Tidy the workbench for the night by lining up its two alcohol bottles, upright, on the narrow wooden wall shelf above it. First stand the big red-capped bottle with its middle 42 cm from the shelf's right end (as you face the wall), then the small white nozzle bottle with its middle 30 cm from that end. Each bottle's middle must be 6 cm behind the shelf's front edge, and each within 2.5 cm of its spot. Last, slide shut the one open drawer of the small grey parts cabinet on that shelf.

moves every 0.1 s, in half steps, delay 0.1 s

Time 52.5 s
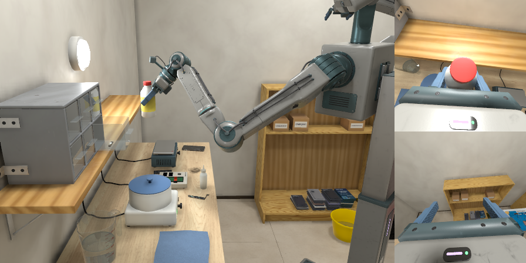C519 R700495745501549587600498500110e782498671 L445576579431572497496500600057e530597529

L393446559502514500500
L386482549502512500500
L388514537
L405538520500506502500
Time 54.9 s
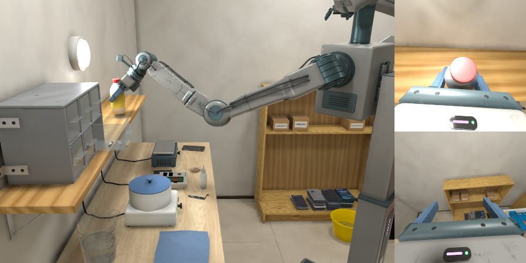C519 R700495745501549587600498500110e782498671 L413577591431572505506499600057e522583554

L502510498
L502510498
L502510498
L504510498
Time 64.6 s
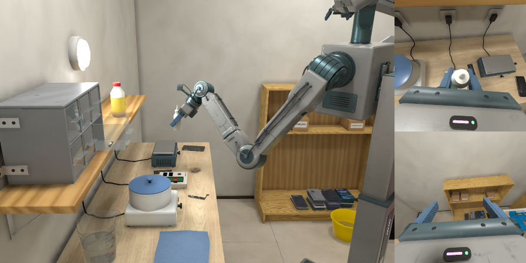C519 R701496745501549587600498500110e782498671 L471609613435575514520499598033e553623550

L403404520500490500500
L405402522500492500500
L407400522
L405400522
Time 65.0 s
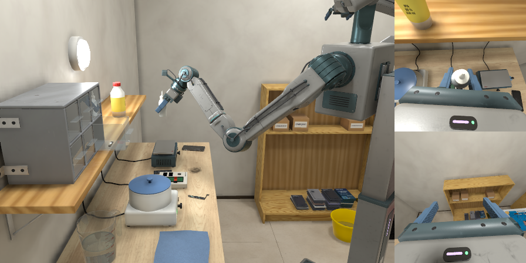C519 R701496745501549587600498500110e782498671 L453592617435575508513500599033e538606566

L403406520
L393424519
L383448515
L378484512500502500500
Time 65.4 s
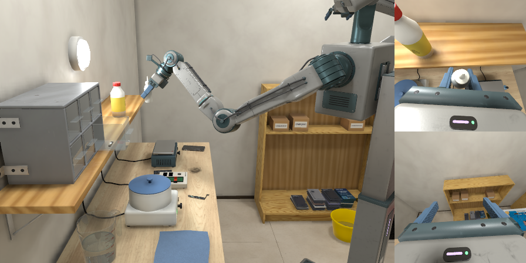C519 R701496745501549587600498500110e782498671 L436578621435576508512500599033e529588575

L382514505
L402538500
L426546495
L452542494502500502500
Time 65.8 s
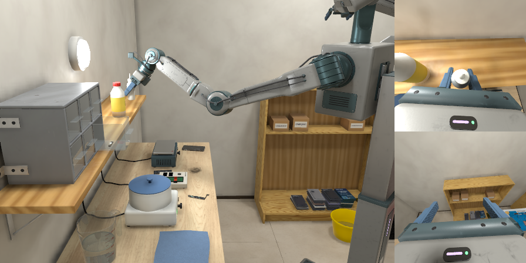C519 R700496745501549587600498500110e782498671 L417580622436576508513500599033e525575578

L472530493
L486518495
hold
hold
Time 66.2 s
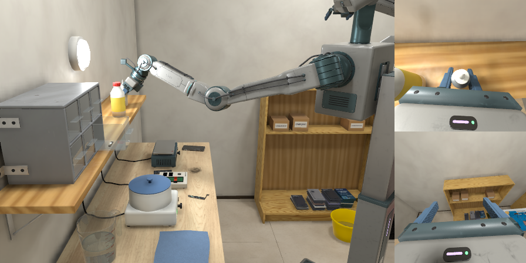C519 R700496745501549587600498500110e782498671 L412585622435576508513500599033e524573578

hold
hold
L502502498
L502508498
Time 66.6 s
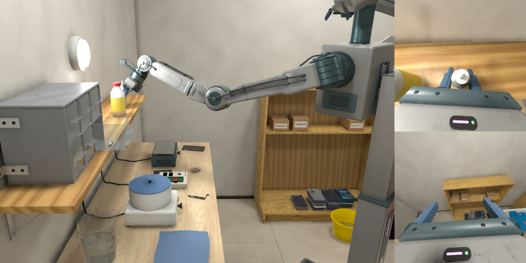C519 R701496745501549587600498500110e782498671 L411585622435576508513500599033e524573578

L502512498
L502512498
L502512498
L502512496
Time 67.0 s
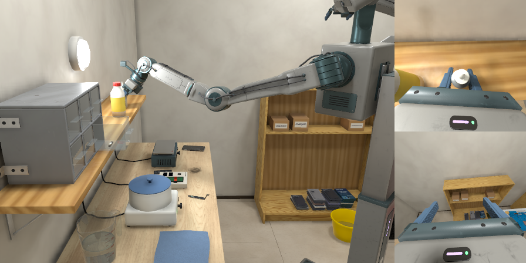C519 R701496745501549587600498500110e782498671 L411587622435576508513500599033e524574578

L502514496
L502512496
L502498498
hold
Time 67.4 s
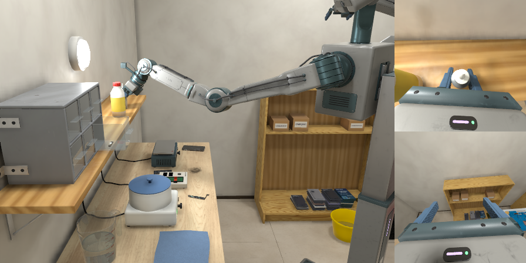C519 R701496745501549587600498500110e782498671 L412589622435575509513500599033e524575578

hold
hold
hold
hold
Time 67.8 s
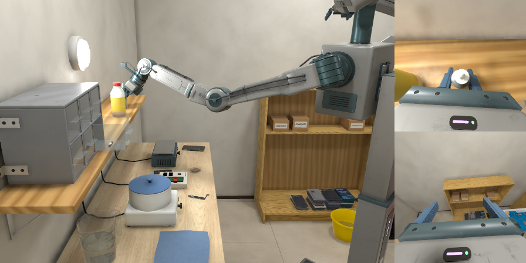C519 R700496745501549587600498500110e782498671 L411589622435576508513500599033e524574578

L502498496500500500531
hold
hold
hold
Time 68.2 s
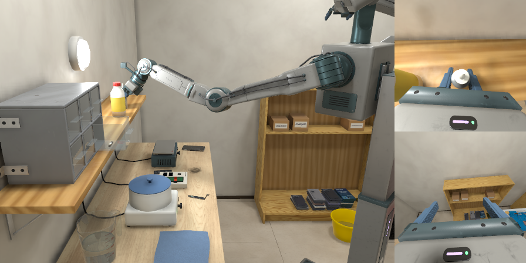C519 R701496745501549587600498500110e782498671 L411589622435576508513500599033e524574578

hold
hold
hold
hold
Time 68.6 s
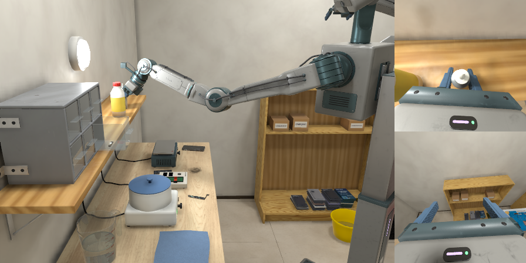C519 R701496745501549587600498500110e782498671 L411589622435576508513500599033e524574578

hold
hold
hold
hold
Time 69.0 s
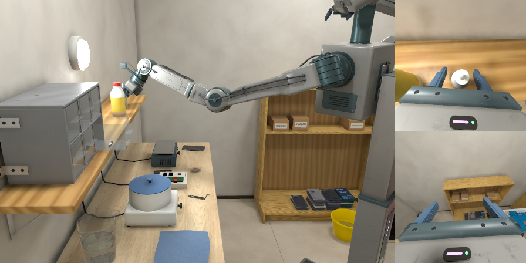C519 R701496745501549587600498500110e782498671 L411589622435576508513500599064e524574578

hold
hold
L504496498
hold
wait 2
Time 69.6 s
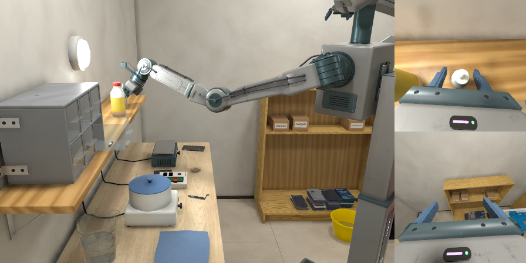C519 R701496745501549587600498500110e782498671 L412589622435576508513500599064e524575578

L514486495
L530476493
L551460486502498500500
L571452479504496500500
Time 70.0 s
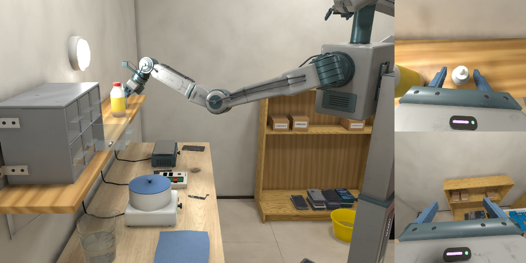C519 R700496745501549587600498500110e782498671 L414587621435576508513500599064e525576577

L591446466508494500500
L604448453512490499486
L607458433518486499500
L602470415524480499472
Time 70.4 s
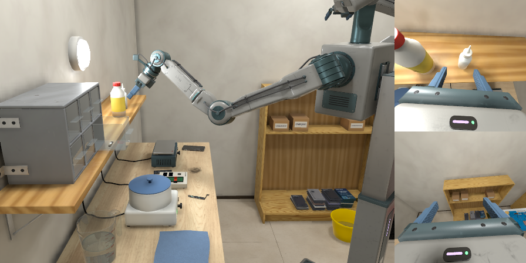C519 R701496745501549587600498500110e782498671 L429578616434575509509495600064e527586572

L579488394528474497500
L556502377530468497476
L534512364526464495500
L524518359520460495493
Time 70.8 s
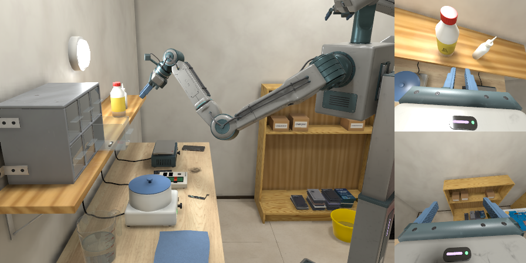C519 R701496745501549587600498500110e782498671 L442576599433574511494480598022e529596553

L517518355514458493500
L515514353510456494500
L515508353508456496500
L517502353506456498500
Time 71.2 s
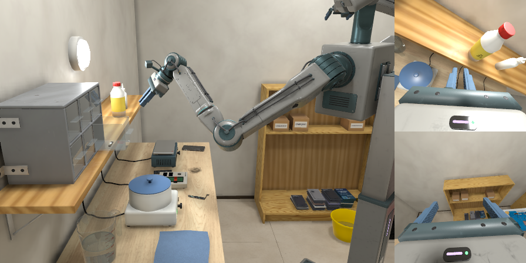C519 R700495745501549587600498500110e782498671 L445580573434575500467472590015e529594521

L519496351502454500500
L519492351500454500500
L521494351496454498500
L521498353492454496500
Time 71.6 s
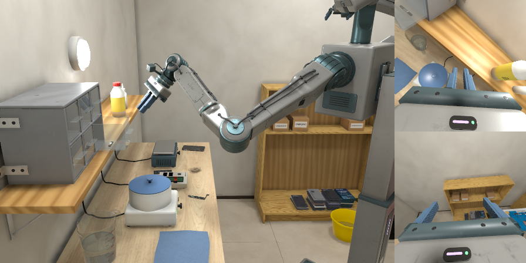C519 R701495745501549587600498500110e782498671 L447580551436575485447471580015e532586503

L523502353488456493500
L525504355484456491500
L526502361481458489500
L524500369477460487500
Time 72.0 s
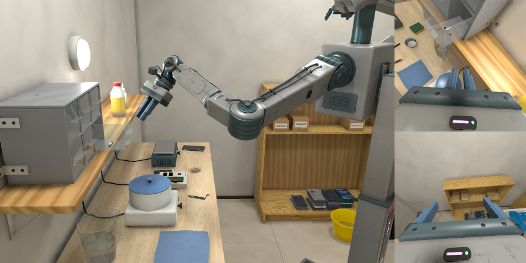C519 R700495745501549587600498500110e782497671 L451581524447576462426480564015e538562479

L523496383475462487500
L519494397475464487500
L512492419477470489500
L507492440480474491500
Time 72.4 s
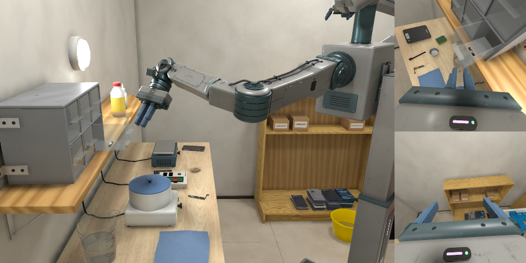C519 R701495745501549587600498500110e782497671 L454580508460573444414492550015e539553475

L506494460484482493500
L507494476488486495500
L505494488
hold
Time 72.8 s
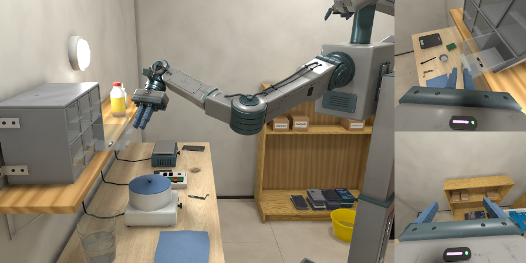C519 R700495745501549587600497500110e782497671 L454580501470569434409500541015e537563480

hold
L504496498
hold
hold
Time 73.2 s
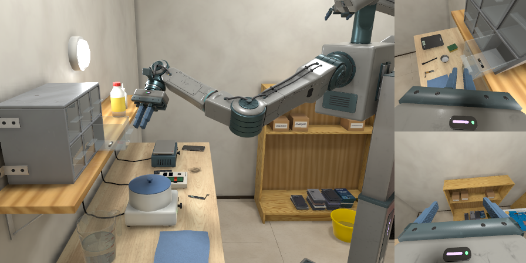C519 R701495745501549587600498500110e782497671 L454579501471569433409500541015e537565481

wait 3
L504498500
hold
L504498500
hold
L504496500
hold
hold
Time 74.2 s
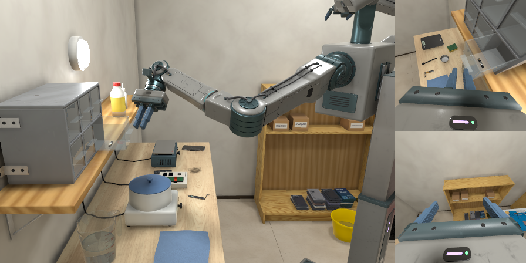C519 R700495745501549587600498500110e782497671 L454580501471569433409500541015e537565481

L488498499
L472500499500500502500
L456500502
L444498505498500500500
L436500505
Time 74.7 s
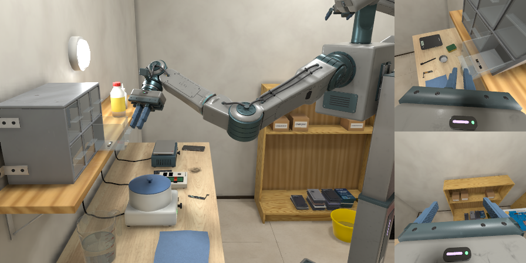C519 R701495745501549587600498500110e782497671 L451579501470569434409499540014e535571486

L434500503
L436498501
L440496499
L448496498
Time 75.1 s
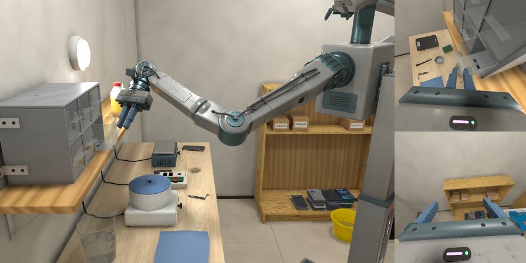C519 R700496745501549587600498500110e782497671 L440580502471568433408500540014e529579501

L456496498
L466496500
L476496499
L486498501
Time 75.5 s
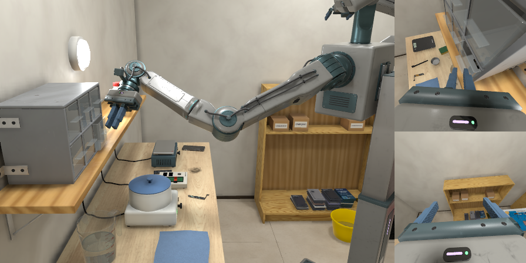C519 R701495745501549587600498500110e782498671 L431580502471568433409500540015e525579511

hold
hold
L504496498
hold
